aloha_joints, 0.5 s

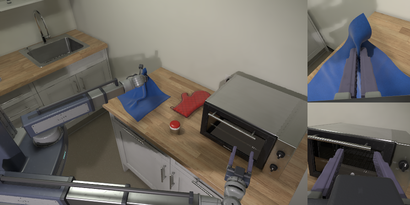R joints 8 186 216 92 -71 -91, 953 -69 1171, 45 89 3, 89 -45 0, 53. L joints 33 61 90 -55 -56 -111, 539 674 1049, 10 87 -48, 99 -12 0, 5. Torso joints 675. Camera 625 -594 1905, -2 76 -65, 100 -2 -5
[0.569, 0.061, 0.090, -0.956, -0.981, -1.943, 0.06, 0.139, 0.186, 0.216, 1.603, -1.239, -1.580, 0.67, 0.675]

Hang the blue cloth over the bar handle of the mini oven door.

[0.418, 0.035, 0.063, -1.421, -0.951, -1.657, 0.00, 0.139, 0.186, 0.217, 1.603, -1.239, -1.579, 0.67, 0.675]
